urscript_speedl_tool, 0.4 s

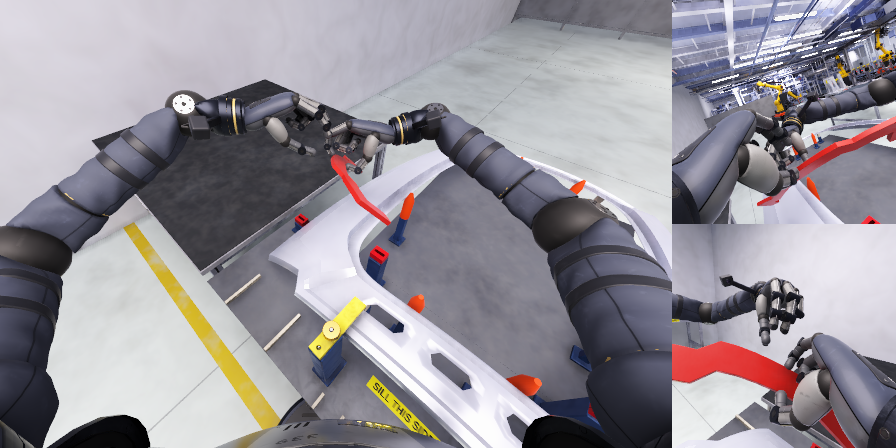R 2 326 446, -63 65 -42, -78 -50 38, 19, tips 15 23 108, 18 69 109, 7 45 63, -10 43 56, -22 42 51. L -36 263 430, 72 70 -3, -65 66 -38, 30, tips 15 -24 124, 24 -69 125, 6 -70 125, -10 -40 66, -21 -39 60. Base. Head 0 50. Camera 759, 0 77 64, 100 0 0

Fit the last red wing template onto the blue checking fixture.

speedl(in_tool([0.000, 0.000, 0.000, 0.00, 0.00, 0.00]), a=5) # right
rq_move(245) # right
set_thumb([0.000, 0.000, 0.000]) # right
set_index([0.000, 0.000, 0.000]) # right
set_middle([0.000, 0.000, 0.000]) # right
set_ring([0.000, 0.000, 0.000]) # right
set_little([0.000, 0.000, 0.000]) # right
speedl(in_tool([0.010, 0.010, 0.088, 0.02, -0.19, 0.12]), a=5) # left
rq_move(175) # left
set_thumb([0.000, 0.000, 0.000]) # left
set_index([0.000, 0.000, 0.000]) # left
set_middle([0.000, 0.000, 0.000]) # left
set_ring([0.000, 0.000, 0.000]) # left
set_little([0.000, 0.000, 0.000]) # left
set_base([0.000, 0.000, 0.000])
set_head([0.00, 0.00])
